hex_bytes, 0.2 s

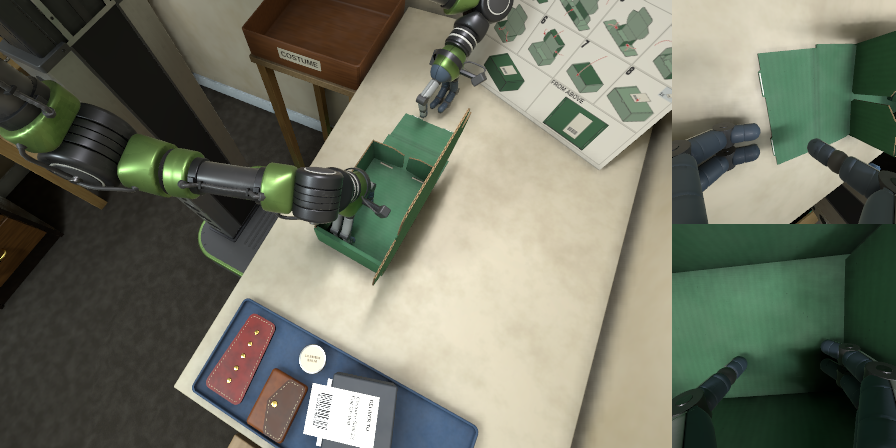R -9 681 280, 9 99 -5, -53 1 -85, 80, tips 0 -50 146, 12 48 147, -12 47 147. L 168 669 542, -24 90 -36, -65 -43 -63, 45, tips 0 31 130, 12 -31 130, -12 -31 131. Base. Camera 706, -8 93 37, 100 9 0

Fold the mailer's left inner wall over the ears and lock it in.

7F17FE8878008008005E58008008008008008008008008007EE82386B8B2766823A47800800800800800800800800800800800800
